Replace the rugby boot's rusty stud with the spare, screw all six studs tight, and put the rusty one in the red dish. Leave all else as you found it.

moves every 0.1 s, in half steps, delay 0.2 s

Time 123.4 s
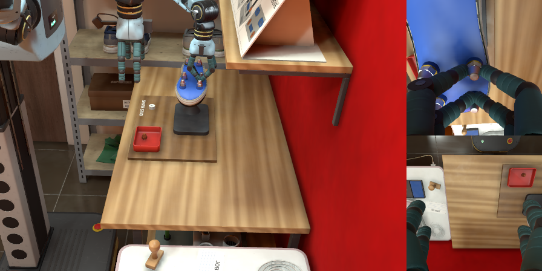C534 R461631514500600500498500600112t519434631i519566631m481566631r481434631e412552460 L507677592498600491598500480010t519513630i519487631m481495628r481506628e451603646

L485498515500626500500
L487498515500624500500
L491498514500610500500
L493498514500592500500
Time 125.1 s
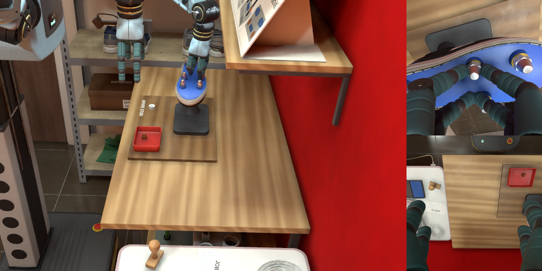C534 R461631514500600500498500600112t519434631i519566631m481566631r481434631e412552460 L503677598490599503474501403011t520513630i519486631m481495628r481506628e451603644

L466460500498486500500t500502500i500498500m500498500r500502500
L436474499500472502500t500506500i500495500m500496500r500504500
L420494498500462506500t500506501i500493500m500491501r500508501
L422508496500460506500t500505501m500490502r500510502
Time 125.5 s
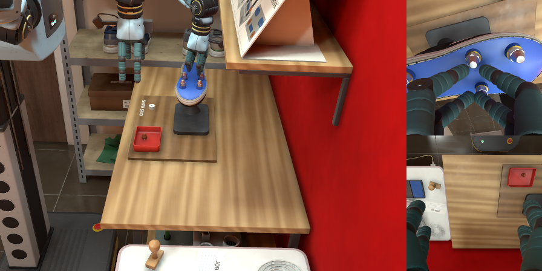C534 R461631514500600500498500600112t519434631i519566631m481566631r481434631e412552460 L499671598490599502481500402014t519515630i519485631m481492628r481508628e450600649

L446524497500472506500m500491502r500509502
L472532499500484504500m500493502r500506502
L490528500r500504501
hold
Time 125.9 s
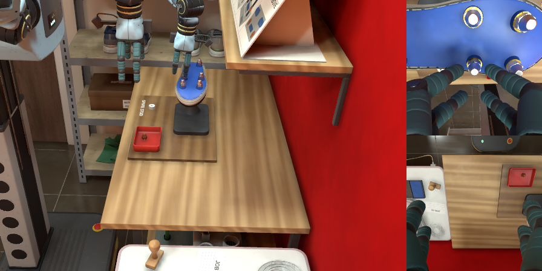C534 R461631514500600500498500600112t519434631i519566631m481566631r481434631e412552460 L489674597488599500498500400024t519520631i519480631m481483630r481517630e448601653

hold
Lt499501500m500499500
hold
hold
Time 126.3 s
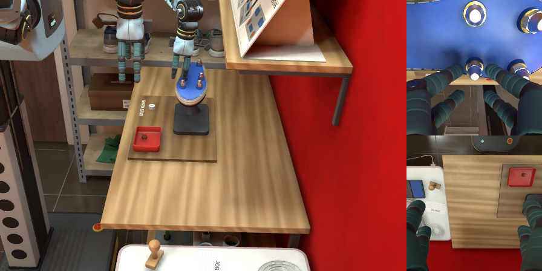C534 R461631514500600500498500600112t519434631i519566631m481566631r481434631e412552460 L489676597487599500500500400024t519520631i519480631m481480631r481520631e448602653

Lt500495500i500505500m500505500r500496500
L496500500
Lt500495500i500505500m500505500r500496500
Lt500495500i500505500m500505500r500496500
L496498500500506500500t500495500i500505500m500505500r500496500
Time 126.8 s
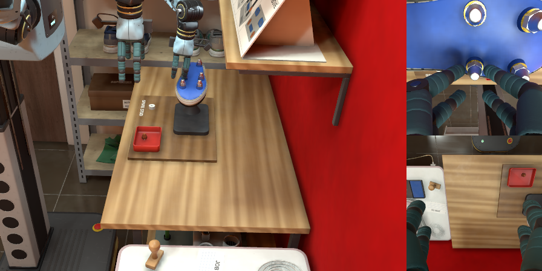C534 R461631514500600500498500600112t519434631i519566631m481566631r481434631e412552460 L488676597487599500500500400018t518517631i519483631m481483631r481518631e448602653

L498498502500514500500t500500499i500500499r500496500
L498498504500524500500t500493497i500510496m500509496r500492497
L498500506500532500500t500486494i500521490m500518491r500483492e502494496
L498498506500534500500t500481491i500529484m500524485r500476486
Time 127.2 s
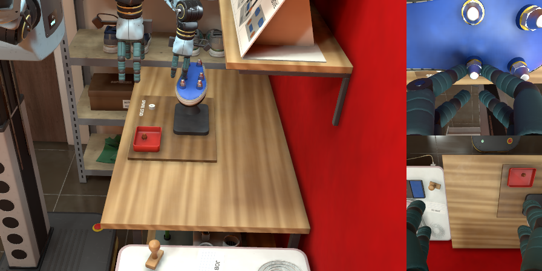C534 R461631514500600500498500600112t519434631i519566631m481566631r481434631e412552460 L488676597487599500497500400014t518515632i519484632m481488631r481513631e448602653

L498498506500532500500i500528485m500518489r500481489
Lt500481491m500518489
Li500529485
hold
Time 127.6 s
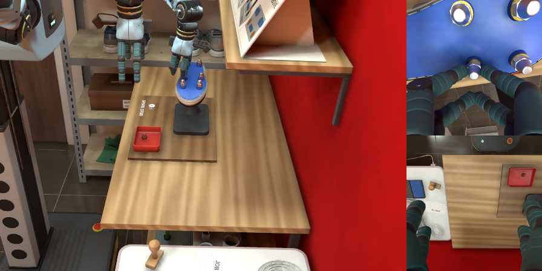C534 R461631514500600500498500600112t519434631i519566631m481566631r481434631e412552460 L488677598487599503478500402011t519513630i519486631m481496627r481506628e448602653

hold
L498480500500502498500t499486494i500522489m500514492r500486492
L498464502500498498500t500495498i500508497m500505498r500495498
L502460506500478498500t500501500i500499500m500499500r500501500
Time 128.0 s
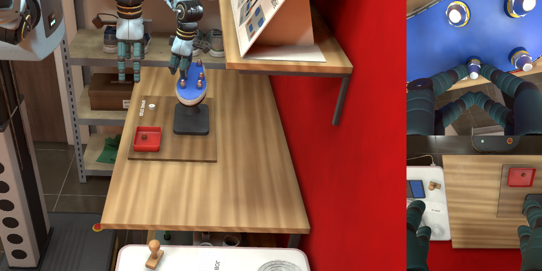C534 R461631514500600500498500600112t519434631i519566631m481566631r481434631e412552460 L488676598487599503475500403011t520513630i519486631m481496627r481506628e448602653

L503474514500450500500t500505500i500495500m500497500r500503500
L509490520500418500500t500508501i500491501m500494500r500506500
L517498523500394500500t500506501i500493501m500490502r500509502
L525500527500380500500t499504501m500489503r500509503
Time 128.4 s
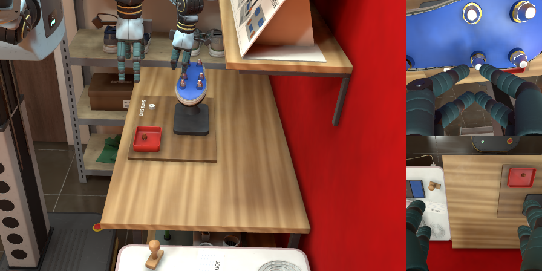C534 R461631514500600500498500600112t519434631i519566631m481566631r481434631e412552460 L489671599487599501492500400013t520515630i519485630m481493628r481509628e447599654

L530498531500376500500i500497500m500491502r500507502e487498523
L534498534500374498500r500505501e487496523
L536498538502374498500t500501500i500499500m500496501e489494517
L540498542502372500500e489496517
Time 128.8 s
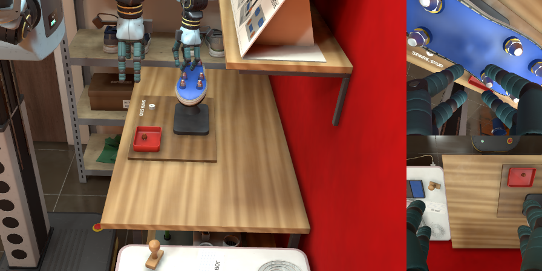C534 R461631514500600500498500600112t519434631i519566631m481566631r481434631e412552460 L494671603489599492559500419024t519520631i519480631m481482630r481518630e445600658

L542500546500372500500e491498514
L545500552500372500500e489494515
L543500554502376500500e492494510
L536502548502392498500
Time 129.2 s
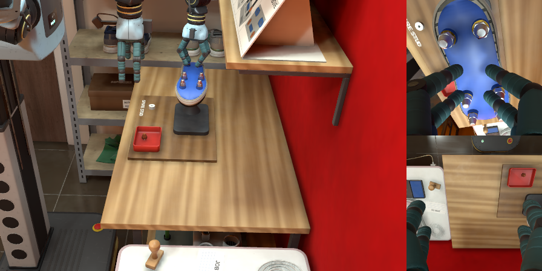C534 R461631514500600500498500600112t519434631i519566631m481566631r481434631e412551460 L501671611497599488599500483025t519521631i519479631m481480631r481520631e443599662

L526510537502414498500
L513522523500446500500
L505532512500474500500
L500526504
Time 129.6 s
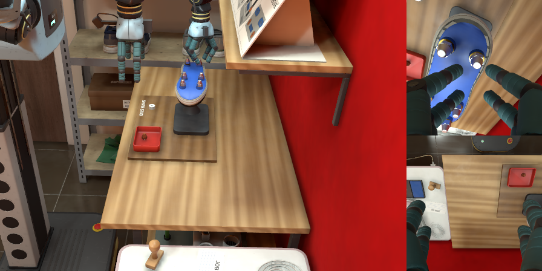C534 R461631515500600500498500600112t519434631i519566631m481566631r481434631e412551460 L507672619505599489590500543025t519521631i519479631m481479631r481520631e441598664

hold
hold
hold
hold
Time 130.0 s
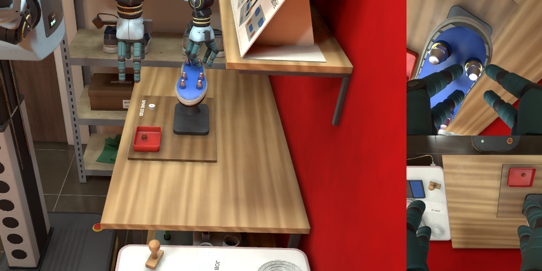C534 R461631515500600500498500600112t519434631i519566631m481566631r481434631e412551460 L508676620505599490587500549025t519521631i519479631m481479631r481520631e441600663

L498498498500498500500t500495500i500505500m500505500r500496500
L498500496
Lt500495500i500505500m500505500r500496500
Lt500495500i500505500m500505500r500496500
L496498498500506500500i500505500m500505500r500496500
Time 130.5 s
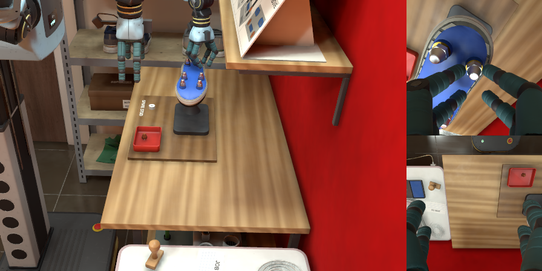C534 R461631515500600500498500600112t519434631i519566631m481566631r481434631e412551460 L508676620506599490587500550017t519516631i519483631m481483631r481517631e441600663

L496498498500514500500t500501500i500501500r500496500
L494498498500524500500t500495498i500507497m500505498r500495498
L494498498500532500500t500487495i500517492m500515493r500486494
L492498498500534498500t500481491i500526486m500523487r500478488
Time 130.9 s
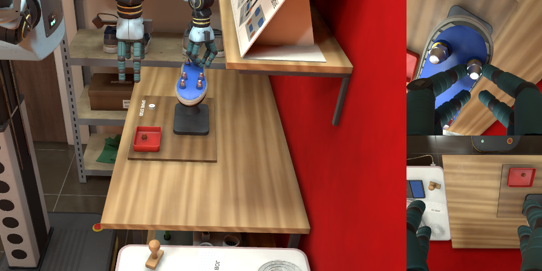C534 R461631515500600500498500600112t519434631i519566631m481566631r481434631e412551460 L508676619505599489589500545014t519516632i519485632m481488631r481513631e442600663

L492498498500530498500t500481490i500528485m500521487r500480488
L494498498500520500500t499481491i500529485m500519489r500481490
Lm500518489
hold
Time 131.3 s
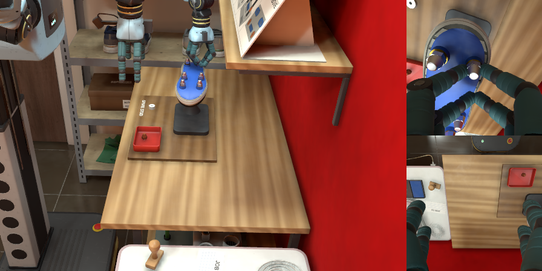C534 R461631515500600500498500600112t519434631i519566631m481566631r481434631e412551460 L507677619504599489596500528011t520513630i519486631m481496627r481506627e441601663

Li500529484r500482489
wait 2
L496474500t499490496i500515493m500510495r500490495
L492454500500500498500t501500500i500500501m500501500r500500501
L474452501500488498500t500502500i500498500m500498500r500502500
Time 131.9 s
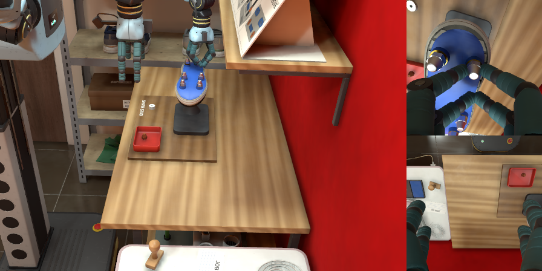C534 R461631515500600500498500600112t519434631i519566631m481566631r481434631e412551460 L507677619503599489597500526011t520513630i519486631m481495628r481506628e442601663

L454470502500474498500t500506501i500494501m500496500r500504500
L444492503498462500500t499507501i500492500m500490501r500509501
L448508505496460500500t499505500m500489502r500510502
L466526504496472500500m500490502r500509502
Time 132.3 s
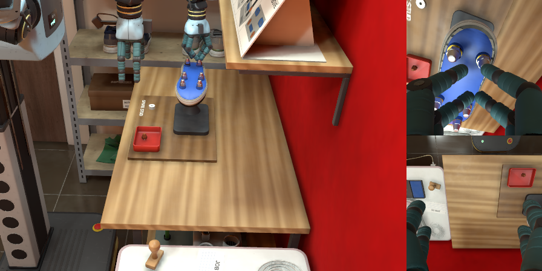C534 R461631514500600500498500600112t519434631i519566631m481566631r481434631e412551460 L502670619505599489594499535016t520516631i519484631m481492628r481509629e439598667

L482536503498486500500t500502500
L492530500m500496501r500504501
hold
hold
